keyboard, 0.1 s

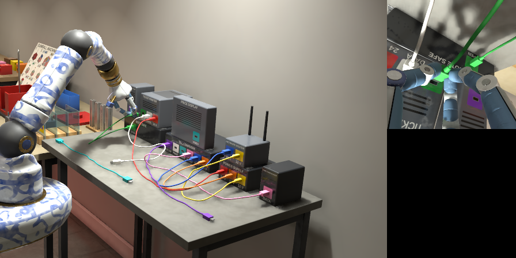R -213 536 2011, 38 85 36, -65 -3 76, 6, tips 0 -23 145, 4 2 145, -6 2 147. Base. Camera 653, 2 28 96, 100 -6 0

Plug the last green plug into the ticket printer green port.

> d1 w2 z26
